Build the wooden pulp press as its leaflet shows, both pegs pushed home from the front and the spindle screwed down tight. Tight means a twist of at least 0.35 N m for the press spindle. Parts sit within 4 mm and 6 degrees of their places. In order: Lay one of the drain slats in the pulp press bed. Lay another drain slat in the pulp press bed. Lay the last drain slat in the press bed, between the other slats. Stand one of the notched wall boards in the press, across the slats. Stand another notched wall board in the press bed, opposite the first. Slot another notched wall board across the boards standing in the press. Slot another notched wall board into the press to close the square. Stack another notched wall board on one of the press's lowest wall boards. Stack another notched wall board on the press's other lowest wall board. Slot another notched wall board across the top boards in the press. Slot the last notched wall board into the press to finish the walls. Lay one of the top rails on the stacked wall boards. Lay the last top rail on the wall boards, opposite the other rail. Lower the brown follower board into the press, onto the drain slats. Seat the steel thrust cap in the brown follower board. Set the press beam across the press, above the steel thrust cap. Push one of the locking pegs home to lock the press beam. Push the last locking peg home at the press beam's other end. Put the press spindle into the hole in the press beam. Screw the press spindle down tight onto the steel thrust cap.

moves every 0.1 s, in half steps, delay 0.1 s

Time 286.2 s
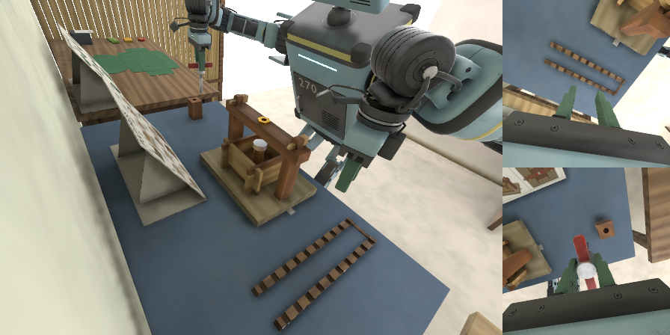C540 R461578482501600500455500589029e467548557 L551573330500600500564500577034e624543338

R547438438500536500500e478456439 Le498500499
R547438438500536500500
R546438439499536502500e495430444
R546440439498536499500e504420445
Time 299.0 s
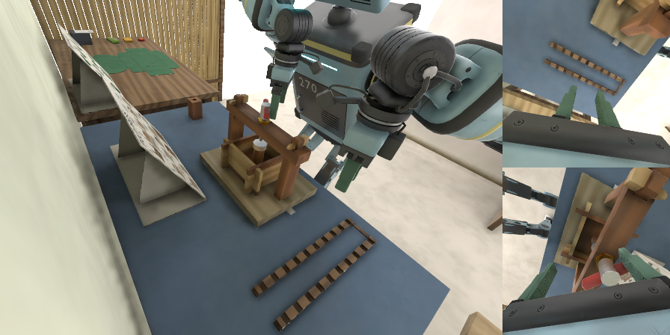C540 R524581411500600500472500404110e488508477 L551574330500600500564500577034e625542338

R437502520
R448502539
R462502554
R485500564
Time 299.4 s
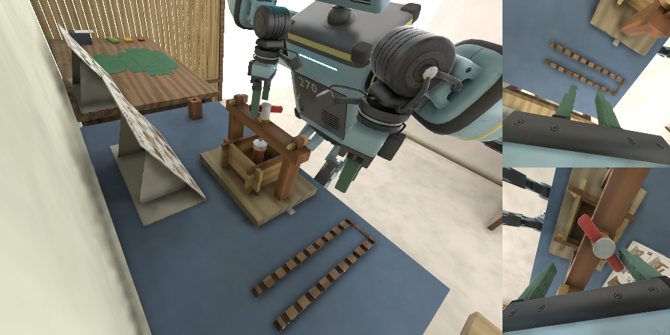C540 R513581418500600499472499404110e481509487 L551574330500600500564500577034e625542338

R506500565
R530500557
R546500545e511478516
R558502526e522476494
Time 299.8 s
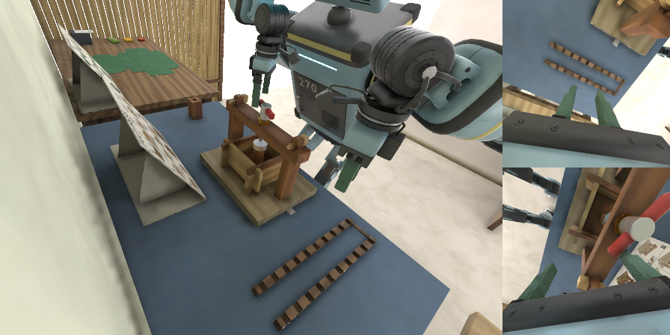C540 R518581430500600499471499404110e480505494 L551574330500600500564500577034e624543338

R566502509e526482475
R562500484
R554500465
R540500450
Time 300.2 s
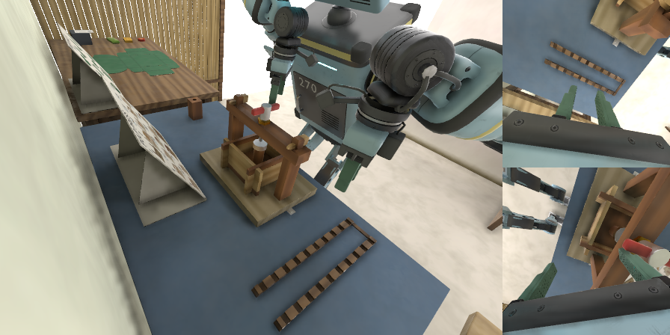C540 R531581428500600500471500404110e486502486 L551573330500600500564500577034e624543338

R523500440
R498500436
R476502439
R456502452
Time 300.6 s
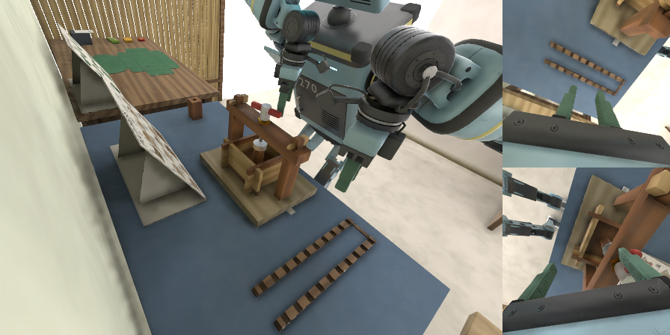C540 R532581415500600500471500404110e490506477 L551573330500600500564500577034e624543338

R444502468
R436500489
R437500508
R456500512
